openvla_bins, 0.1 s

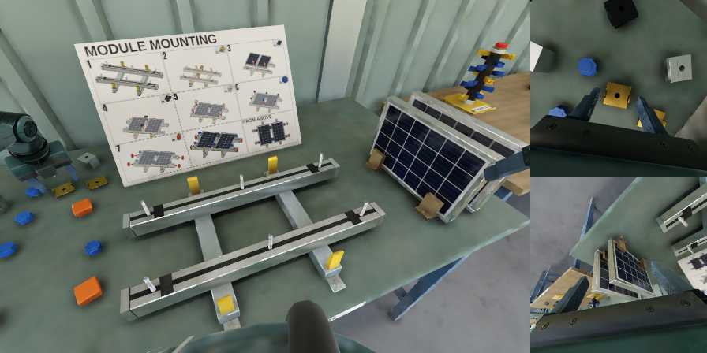R 409 0 367, 8 29 95, -99 -9 12, 110. L -571 15 677, -21 56 80, 73 -46 51, 66. Base. Head 8 43. Camera 509, 0 -73 -68

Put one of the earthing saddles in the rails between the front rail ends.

128 128 128 128 128 128 255 128 131 132 128 128 128 152 128 128 128 128 128
